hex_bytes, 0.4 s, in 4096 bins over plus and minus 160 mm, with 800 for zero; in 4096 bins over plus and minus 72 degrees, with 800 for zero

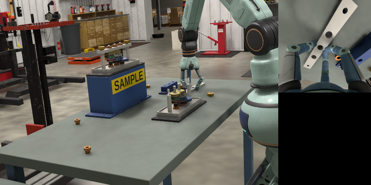R 209 425 1799, -1 100 0, -85 0 52, 16, tips 0 -32 146, 4 7 143, -7 7 142. Base. Camera 438, -2 23 97, 100 8 0

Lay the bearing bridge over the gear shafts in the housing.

8007FA7DD800800800E2780080B80E7F580680D80080381C800800800
